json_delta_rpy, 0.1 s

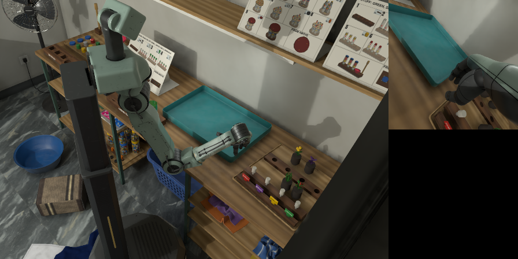R 562 -35 150, 0 1 -100, 67 74 1, 33, tips 20 30 148, 31 82 150, 8 82 150, -13 49 80. Base. Camera -116 -1086 1400, 28 68 -68, 93 -36 3

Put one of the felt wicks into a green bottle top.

{"arm": {"position": {"x": 12.5, "y": -19.8, "z": -2.0}, "rotation": {"roll": -0.2, "pitch": -0.1, "yaw": -0.9}, "grip": 0.29}}
